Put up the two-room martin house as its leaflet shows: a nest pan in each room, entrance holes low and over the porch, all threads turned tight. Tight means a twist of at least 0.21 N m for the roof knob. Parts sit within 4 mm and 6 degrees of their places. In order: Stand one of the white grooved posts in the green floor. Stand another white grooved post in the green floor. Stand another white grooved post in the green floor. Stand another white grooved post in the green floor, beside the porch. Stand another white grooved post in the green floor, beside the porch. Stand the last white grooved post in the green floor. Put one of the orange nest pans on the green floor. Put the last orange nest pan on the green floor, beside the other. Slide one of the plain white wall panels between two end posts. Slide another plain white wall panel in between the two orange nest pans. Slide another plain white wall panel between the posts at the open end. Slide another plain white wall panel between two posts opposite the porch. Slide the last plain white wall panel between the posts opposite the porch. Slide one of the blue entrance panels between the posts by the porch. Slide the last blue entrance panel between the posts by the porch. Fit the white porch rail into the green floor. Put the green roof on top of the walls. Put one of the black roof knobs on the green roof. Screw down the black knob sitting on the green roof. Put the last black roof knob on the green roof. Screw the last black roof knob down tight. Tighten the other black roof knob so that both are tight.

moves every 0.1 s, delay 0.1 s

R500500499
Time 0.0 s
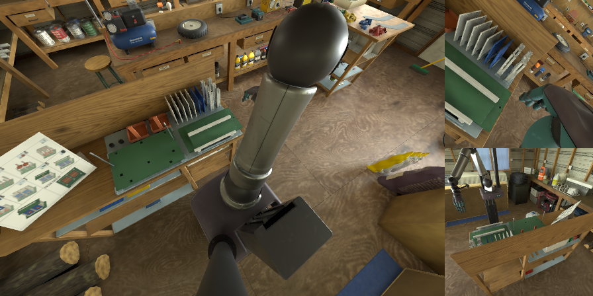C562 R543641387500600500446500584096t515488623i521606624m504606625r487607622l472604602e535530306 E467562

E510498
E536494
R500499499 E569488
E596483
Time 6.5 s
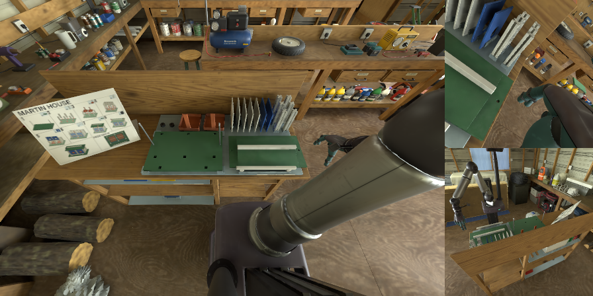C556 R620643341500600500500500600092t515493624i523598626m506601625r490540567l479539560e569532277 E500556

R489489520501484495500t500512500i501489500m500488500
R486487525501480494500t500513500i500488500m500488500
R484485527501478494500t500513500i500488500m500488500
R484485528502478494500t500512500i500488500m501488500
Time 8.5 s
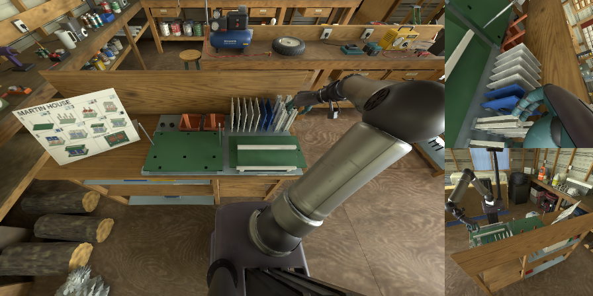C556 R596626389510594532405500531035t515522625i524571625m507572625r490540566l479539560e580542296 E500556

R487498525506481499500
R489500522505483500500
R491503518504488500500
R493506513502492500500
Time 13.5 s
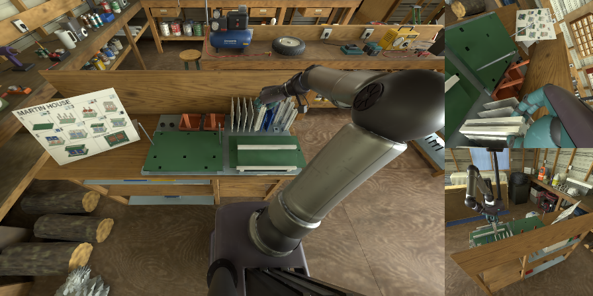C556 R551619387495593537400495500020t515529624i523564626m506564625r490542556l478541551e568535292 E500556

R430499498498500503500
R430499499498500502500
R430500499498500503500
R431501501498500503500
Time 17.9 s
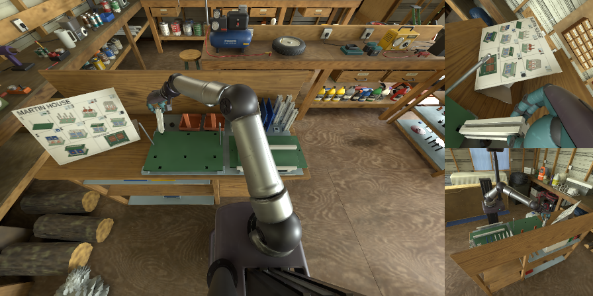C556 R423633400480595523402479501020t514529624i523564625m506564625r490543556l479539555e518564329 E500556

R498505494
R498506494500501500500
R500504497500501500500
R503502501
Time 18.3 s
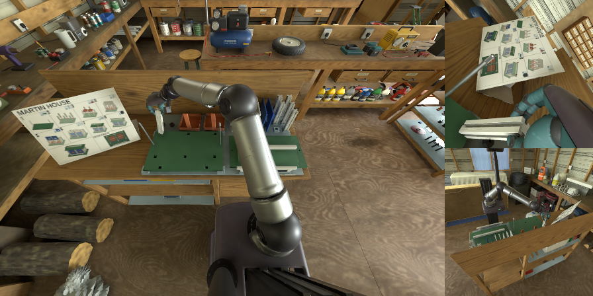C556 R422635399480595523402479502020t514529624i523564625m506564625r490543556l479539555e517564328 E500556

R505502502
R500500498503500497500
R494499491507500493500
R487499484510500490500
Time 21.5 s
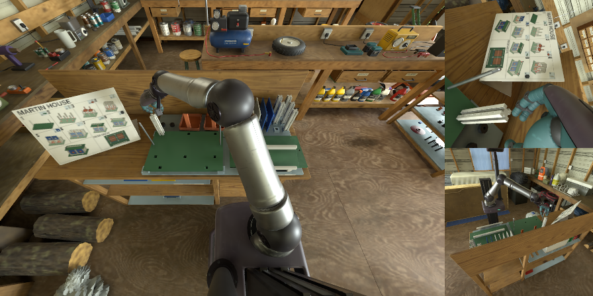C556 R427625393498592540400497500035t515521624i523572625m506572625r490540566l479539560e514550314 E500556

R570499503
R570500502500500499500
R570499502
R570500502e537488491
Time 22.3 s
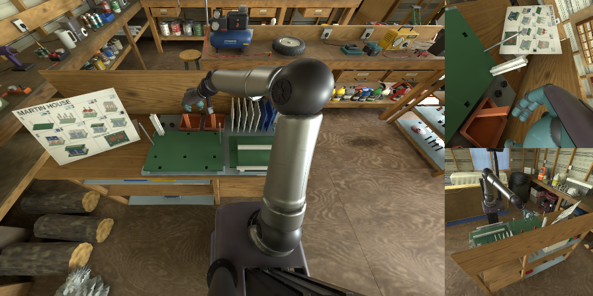C556 R475626396498591541400498500035t515521624i523572625m506572625r490540566l479539560e543540308 E500556

R571500503
R570500503500500500500
R570499503
R570499503e522500493
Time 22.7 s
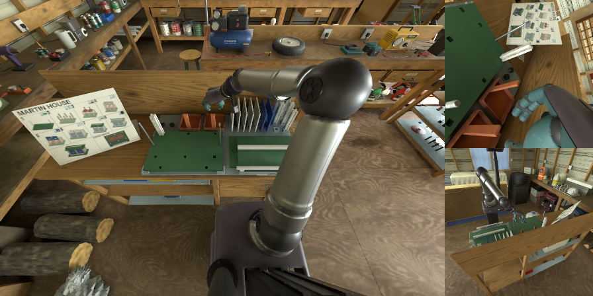C556 R499625397499591541400498500035t515521624i523572625m506572625r490540566l479539560e554538305 E500556

R570499503500500499500
R570500503
R570500503
R570500503
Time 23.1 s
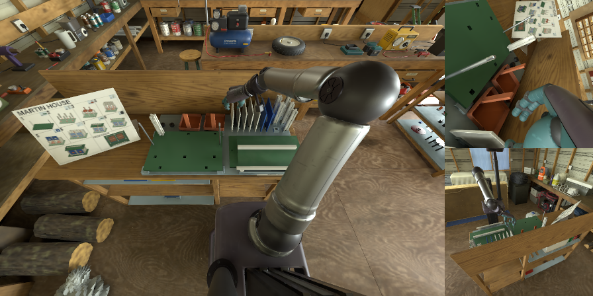C556 R523625399499591541400499500035t515521624i523572625m506572625r490540566l479539560e561538302 E500556

R570499503
R569499503
R569500503501500500500
R570500503
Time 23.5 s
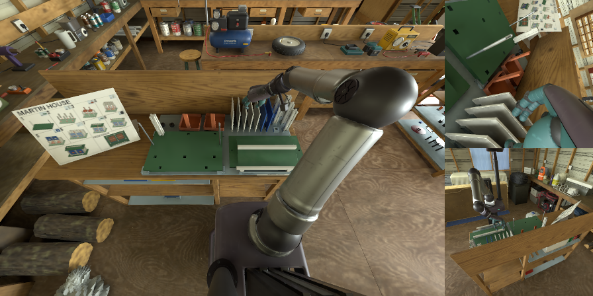C556 R544625400499591541400499500035t515521624i523572625m506572625r490540566l479539560e570540302 E500556

R570500503
R570499503500500499500
R569499503e522518511
R569500503
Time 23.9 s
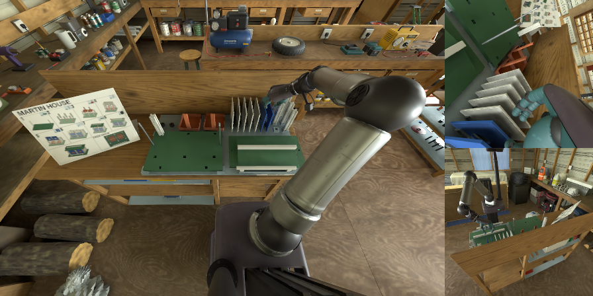C556 R571625401499591542400499500035t515521624i523572625m506572625r490540566l479539560e579545304 E500556

R568500503
R562505502
R550513501
R533522501501500499500
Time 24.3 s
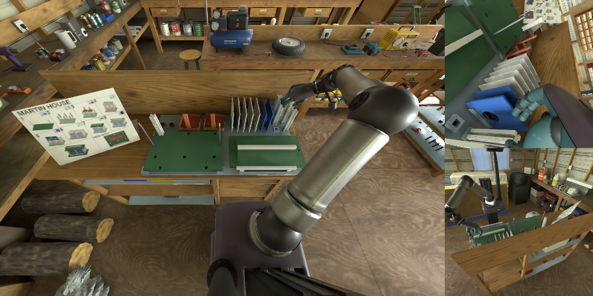C556 R595626402499591542400499500035t515521624i523572625m506572625r490540566l479539560e587553308 E500556

R516527500
R505527500
R500524499
R499518499
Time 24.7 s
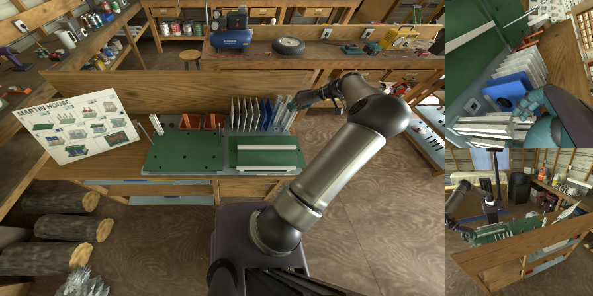C556 R604634403500591542400500500035t515521624i523572625m506572625r490540566l479539560e592559310 E500556

R499510499
hold
hold
hold
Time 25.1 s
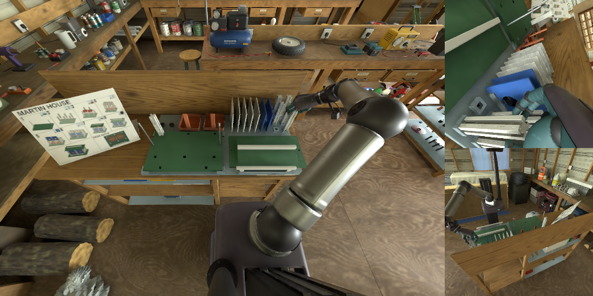C556 R604639403500591543400500500035t515521624i523572625m506572625r490540566l479539560e593561311 E500556

hold
hold
hold
R498499499
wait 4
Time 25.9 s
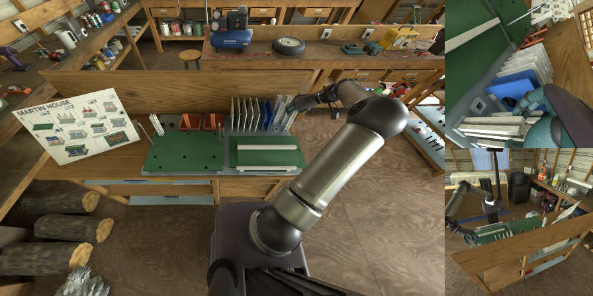C556 R603639403500591543400500500035t515521624i523572625m506572625r490540566l479539560e593561311 E500556

Rt500504500i500495500m500495500
hold
Rt500504500i500495500m500495500
Rt500503500i500495500m500495500
Rt500503500i500495500m500495500
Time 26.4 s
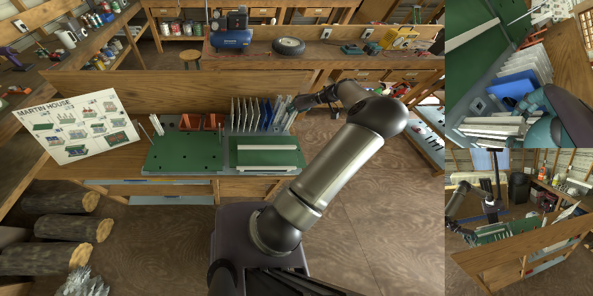C556 R603639403500591543400500500026t515525624i523567625m506567625r490540566l479539560e593561311 E500556

Rt500500501i500495500m500495500
R499500499t500502499i500499499m500499499
Rt501511497i500497498m500497498r500500498l500501498
Rt502519495i499494498m499494497r500500497l501500497
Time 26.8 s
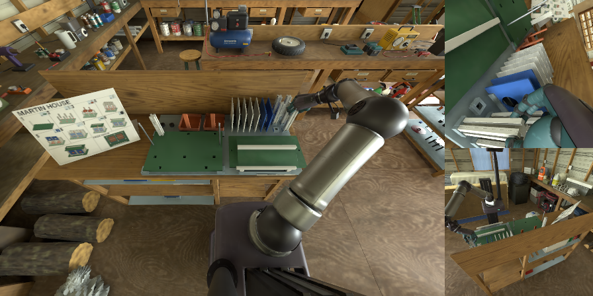C556 R603639403500590543400500500023t515525624i524563625m506563625r490540566l479539560e593561311 E500556

Rt502520495i499491498m499491497r500500497l501501497
R499494499r500500497l501501497
R499484499i499490497m500490496r500500497
R497472498r500500497l500500498
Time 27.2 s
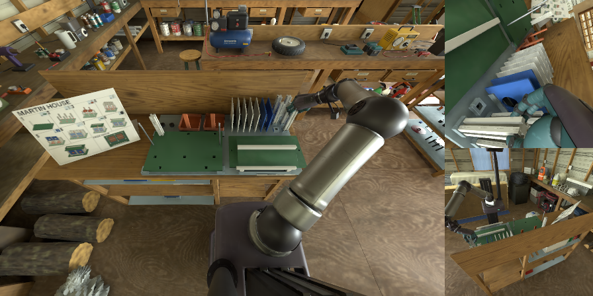C556 R603639403500591542400500500020t515528624i524563625m506564625r490540562l479540556e593561311 E500556

R494463495i498490497r500500497l500500498
R483462489499500500500
R467469481498500501500t501518494r500501498l500501498
R452479474498500502500
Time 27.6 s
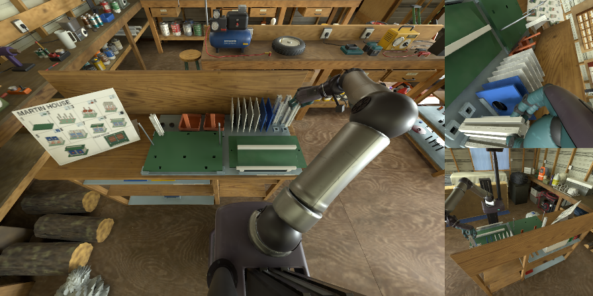C556 R601628402500591542400500500020t515528624i524563625m507563625r490540559l479540553e590556308 E500556

R444487470498500503500
R441491471497500503500r499501499l500501499
R439493475497500503500e470475480
R436495481497499503500
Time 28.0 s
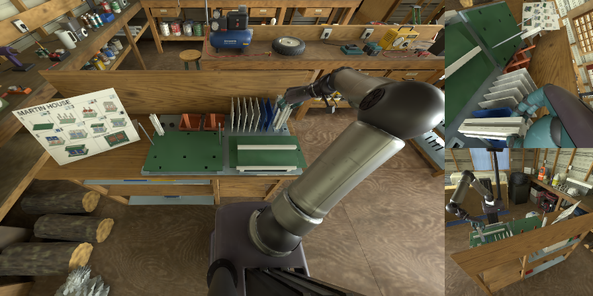C556 R581622392498592539400497500020t515528624i523562625m507563625r490542557l478542552e582544299 E500556

R435497486497499503500r500501499l500500499
R435498491497499503500
R435499495497500503500
R434500497497500503500
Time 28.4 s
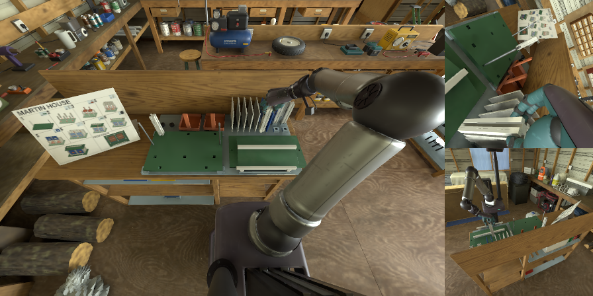C556 R559621387494593536400494500020t515528624i523562625m507563625r490543556l478542551e572538295 E500556

R434501497498500503500
R434501497498500503500
R434501497498500503500
R434500498497500504500
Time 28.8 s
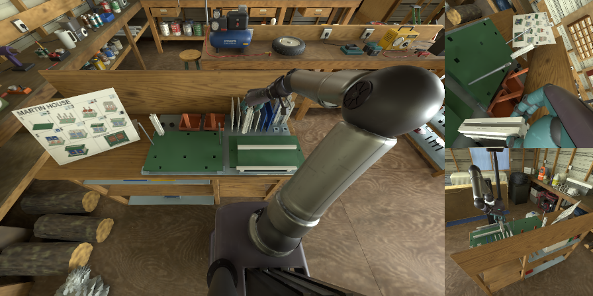C556 R536622387491594533400491500020t515528624i523562625m507563625r490543556l478542551e566536294 E500556

R434501498
R435501498498499503500
R435501498498499503500
R435501500497500503500
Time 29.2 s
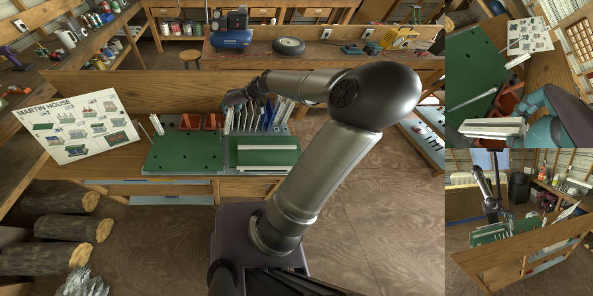C556 R515623387488595530401488500020t515528624i523562625m507563625r490543556l478542551e561536297 E500556

R435502504497500503500
R436504509498500503500
R438507515498500504500e479515532
R440508520498500504500
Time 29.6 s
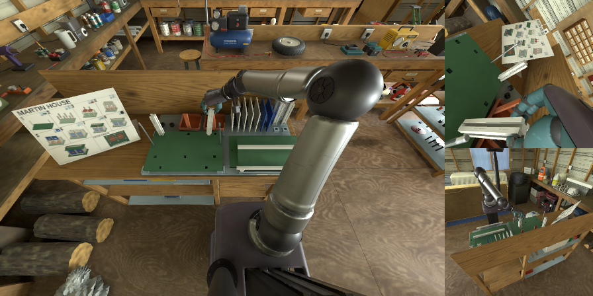C556 R490624389485595526401484500020t515528624i523562625m507563625r490543556l478542551e556538304 E500556

R442509524498500503500
R447510524498500503500
R455512522
R467514516499500502500
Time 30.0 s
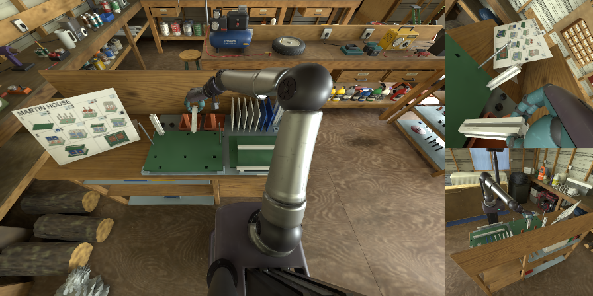C556 R469628397481595523402480501020t515528624i523562625m507563625r490543556l478542551e548546317 E500556

R481517509
R493515503
R499509500
hold
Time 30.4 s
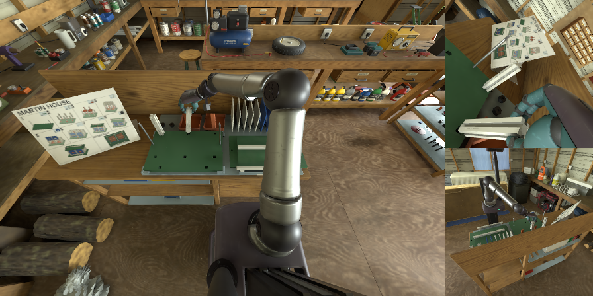C556 R462634400480595522402480501020t515528624i523562625m507563625r490543556l478542551e543552324 E500556

hold
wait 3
R503499499
hold
hold
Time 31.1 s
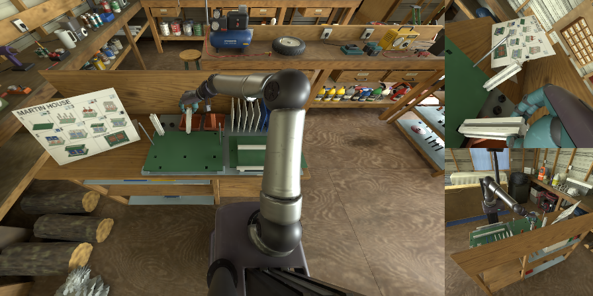C556 R463634400480595523402479501020t515528624i523562625m507563625r490543556l478542551e543552324 E500556

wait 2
Rt502518495l501499503
hold
Rl501499503
Rl501499502
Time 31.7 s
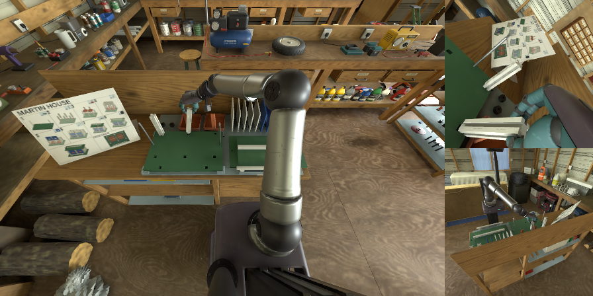C556 R463634400480595523402479501020t515528624i523562625m507563625r490543556l478541553e543552324 E500556

Rl501499502
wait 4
R501500499500501500500
R500501498500502500500
R500502498499503499500
R499503498499504499500
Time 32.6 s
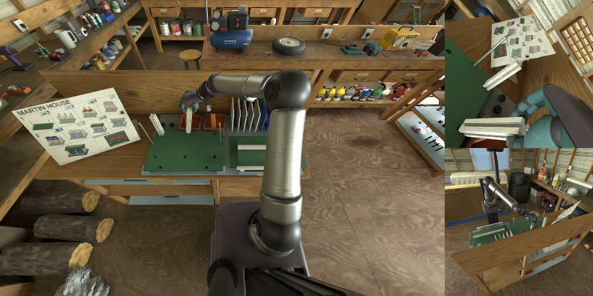C556 R463634400480595523402479502020t515528624i523562625m507563625r490543556l479540555e543552324 E500556

R500503499
R501503499
R504502501
R505501502501500500500
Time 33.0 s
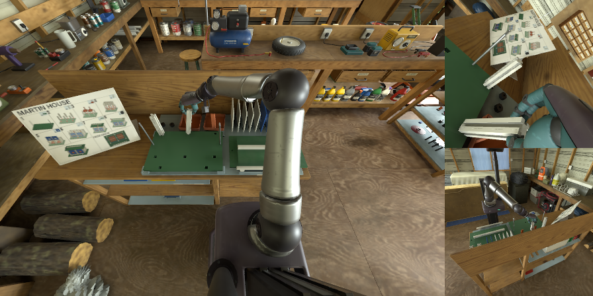C556 R462636400482596522402480505020t515528624i523562625m507563625r490543556l479540555e542552324 E500556

R500499498504500497500
R492499490508500493500
R485499483511500489500
R483500481512500488500
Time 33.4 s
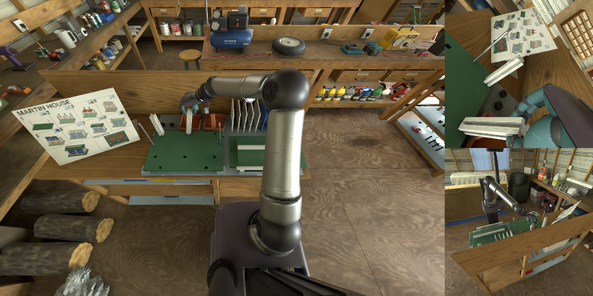C556 R462636400485595526402483505020t515528624i523562625m507563625r490543556l479540555e541551322 E500556

R484501482511500488500
R486502484510500490500
R490504488507500493500
R495504492
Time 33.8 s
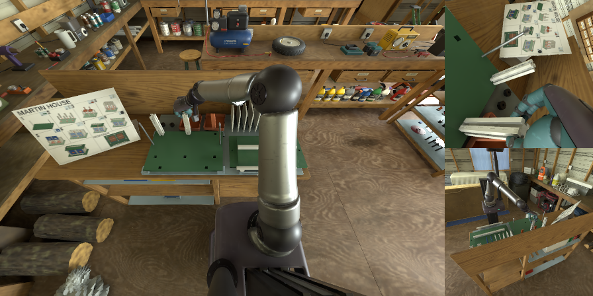C556 R458637395497593537400495503020t515528624i523562625m507563625r490543556l479540555e533546316 E500556

R499505496
R501504498
hold
hold
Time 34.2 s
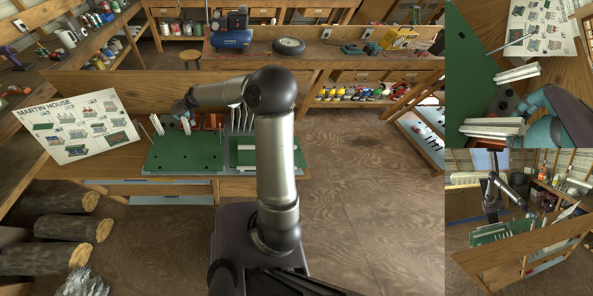C556 R455639393501591541400500503020t515528624i523562625m507563625r490543556l479540555e530545314 E500556

Rt501514496i499493498m500493497l500499501
Rt500505499i500498499m500498499
Rt500499500i500501500m500501500l500501500
Rt500497500i500503500m500503500l500501499
Rt500495500i500505500m500505500
